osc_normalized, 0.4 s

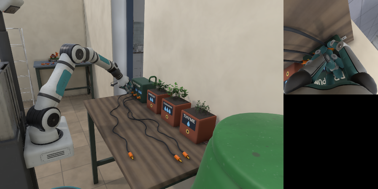R 683 377 858, 60 -1 -80, 80 0 60, 22, tips 0 32 90, 9 -15 147, -8 -14 107, 2 -10 124, -10 -15 147. Base. Camera 95 -908 1338, 45 83 -34, 88 -47 2

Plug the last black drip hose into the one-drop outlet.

[-0.129, -0.002, -0.051, 0.000, 0.000, 0.000, 0.61, 0.000, 0.000, 0.000, -0.004, -0.019, 0.005, 0.000, 0.000, 0.000, 0.000, 0.000, 0.000, -0.006, -0.026, 0.007, 0.003, 0.000, -0.001]
